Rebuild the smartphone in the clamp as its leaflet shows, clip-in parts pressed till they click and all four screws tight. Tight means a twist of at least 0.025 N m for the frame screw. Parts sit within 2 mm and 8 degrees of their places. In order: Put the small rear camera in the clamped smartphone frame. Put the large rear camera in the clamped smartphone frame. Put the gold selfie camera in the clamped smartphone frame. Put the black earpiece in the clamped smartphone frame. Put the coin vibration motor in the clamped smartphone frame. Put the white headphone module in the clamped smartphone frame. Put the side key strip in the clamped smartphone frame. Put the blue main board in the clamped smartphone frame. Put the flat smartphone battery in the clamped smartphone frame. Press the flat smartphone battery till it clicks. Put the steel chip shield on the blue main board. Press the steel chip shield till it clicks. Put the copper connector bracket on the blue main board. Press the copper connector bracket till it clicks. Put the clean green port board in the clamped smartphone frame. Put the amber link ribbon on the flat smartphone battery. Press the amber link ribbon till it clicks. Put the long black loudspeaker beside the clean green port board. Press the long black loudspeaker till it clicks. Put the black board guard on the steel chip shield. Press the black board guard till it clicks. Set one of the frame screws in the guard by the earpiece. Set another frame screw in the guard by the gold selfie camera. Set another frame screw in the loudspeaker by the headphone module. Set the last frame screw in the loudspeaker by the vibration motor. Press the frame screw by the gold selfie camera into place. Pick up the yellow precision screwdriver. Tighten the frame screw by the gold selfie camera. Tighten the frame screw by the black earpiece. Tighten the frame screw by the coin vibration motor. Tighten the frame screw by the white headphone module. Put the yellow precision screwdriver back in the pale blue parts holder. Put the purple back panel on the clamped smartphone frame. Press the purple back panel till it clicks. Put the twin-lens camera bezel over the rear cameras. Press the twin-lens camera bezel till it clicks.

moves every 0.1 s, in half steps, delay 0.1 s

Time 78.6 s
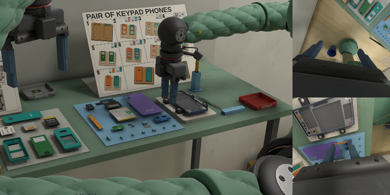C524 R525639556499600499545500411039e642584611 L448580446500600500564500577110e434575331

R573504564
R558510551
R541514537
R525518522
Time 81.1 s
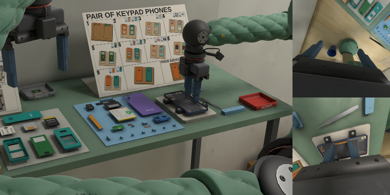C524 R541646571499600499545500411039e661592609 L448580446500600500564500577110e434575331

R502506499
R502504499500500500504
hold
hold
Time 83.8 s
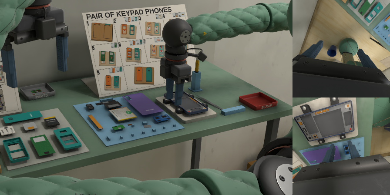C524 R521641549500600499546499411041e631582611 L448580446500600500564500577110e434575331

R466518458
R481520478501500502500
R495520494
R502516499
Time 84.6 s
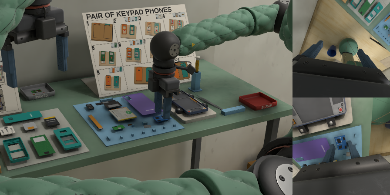C524 R515648543500600500546500411041e622584611 L448580446500600500564500577110e434575331

hold
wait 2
R505498502
hold
hold
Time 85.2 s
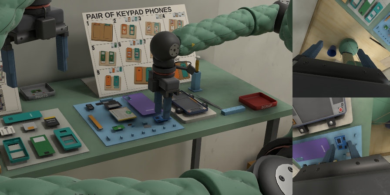C524 R516648544500600500546500411041e622584611 L448580446500600500564500577110e434575331

hold
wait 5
R502504499
R502512499
R502512499
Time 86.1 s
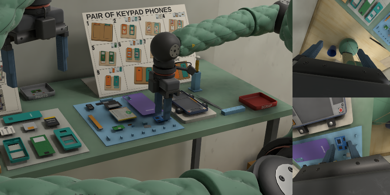C524 R516650544500600500546500411041e622585611 L448580446500600500564500577110e434575331

R503508501
hold
hold
R502498499500500500489
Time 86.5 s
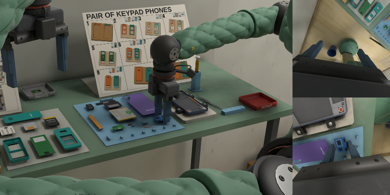C524 R516650544500600500546500411041e622585611 L448580446500600500564500577110e434575331

hold
hold
hold
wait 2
R503488501
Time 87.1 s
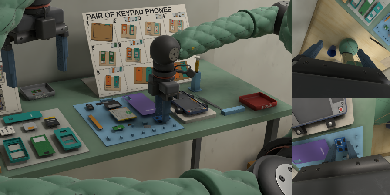C524 R515651544500600500546500411032e622585611 L448580446500600500564500577110e434575331

R503476501
R509462509e507482497
R514452522
R525458550
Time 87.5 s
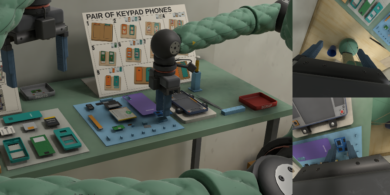C524 R517643546500600500546500411032e625582611 L448580446500600500564500577110e434575331

R537474578
R542486589
R543494590e572518500
R540500585e567514498
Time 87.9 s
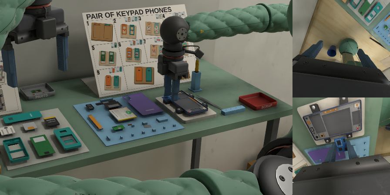C524 R526640567500600499546500411032e642585611 L449580446500600500564500577110e434575331

R537504578500502500500
R530508561
R521512543
R512514523
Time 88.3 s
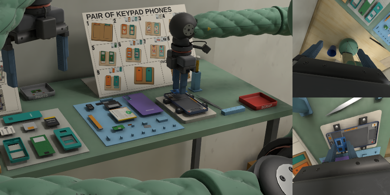C524 R531642578500600499545499411032e653589610 L449580446500600500564500577110e434575331

R508514514
R504510505
R502506499
hold
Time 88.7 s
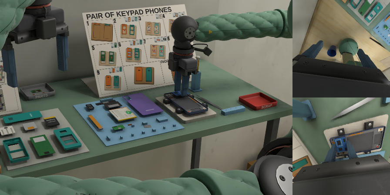C524 R532645580500600499545499411032e655590610 L448580446500600500564500577110e434575331

hold
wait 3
R498498496
hold
hold
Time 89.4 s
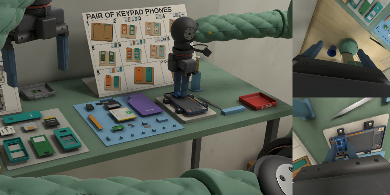C524 R532645580500600499545500411032e654590610 L448580446500600500564500577110e434575331

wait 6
R502500499
R504504498
R504504498
R502502499500500500504
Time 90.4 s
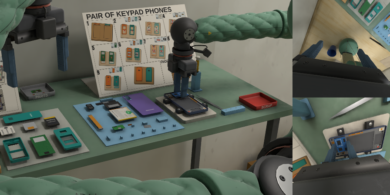C524 R532646579500600499545499411032e655591610 L448580446500600500564500577110e434575331

hold
hold
hold
hold
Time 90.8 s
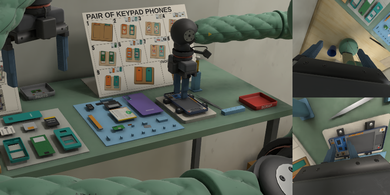C524 R532647580500600499545499411036e655591610 L448580446500600500564500577110e434575331

hold
R502494499
R501492497500500500464
hold
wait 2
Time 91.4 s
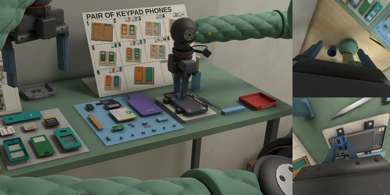C524 R532646579500600499545499411000e654591610 L448580446500600500564500577110e434575331

hold
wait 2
R502500499
R502502499
R502504499
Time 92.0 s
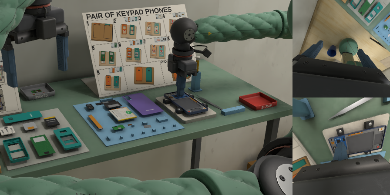C524 R532646579500600499545499411000e654591611 L448580446500600500564500577110e434575331

R502504499
hold
hold
R500488500
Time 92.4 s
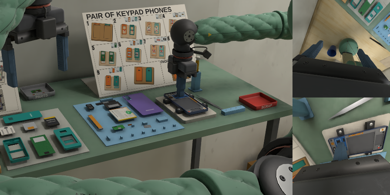C524 R532647579500600499545499411000e654591611 L448580446500600500564500577110e434575331

R497478497500500500540
R483466486501500502540e465480500
R463462471500500500540e444470503
R438470455500500500540
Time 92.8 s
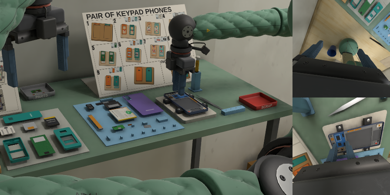C524 R527641576500600499545499411044e649587611 L449580446500600500564500577110e434575331

R421482446500500500540
R417492443500500500522
R415496442e386484496
R417498441e388482491
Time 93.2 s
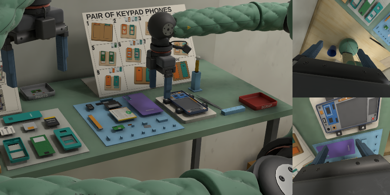C524 R509639565500600499545499411087e627583611 L448580446500600500564500577110e434575331

R415498442e386486485
R417502443e392492483
R423508447
R442516458
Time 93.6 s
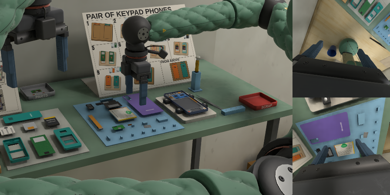C524 R491640552500600499545499411087e604580607 L448580446500600500564500577110e434575331

R461522471
R481522487
R496518495
R502514499
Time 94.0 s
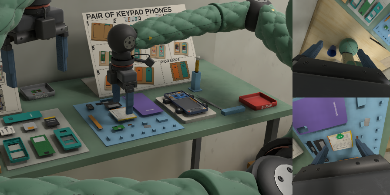C524 R485645548500600499545499411087e597582606 L448580446500600500564500577110e434575331

R502510499
R502504499500498500500
hold
hold
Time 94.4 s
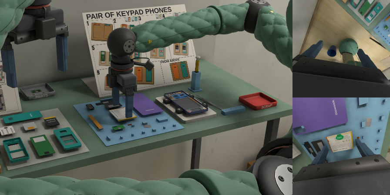C524 R484647548500600499546499411087e597583606 L448580446500600500564500577110e434575331

hold
hold
hold
R503498503
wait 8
R504502500
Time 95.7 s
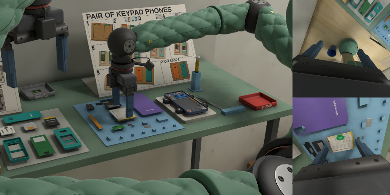C524 R485647549500600499546499411087e597583606 L448580446500600500564500577110e434575331

R503508501
R503510501
R503508501501502502500
R503506501
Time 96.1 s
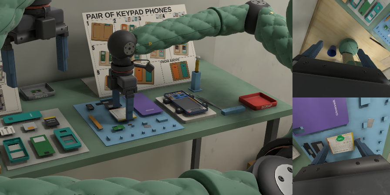C524 R485650549499600500545500411087e597584607 L448580446500600500564500577110e434575331

R504504498
hold
hold
R503498501500500500489
hold
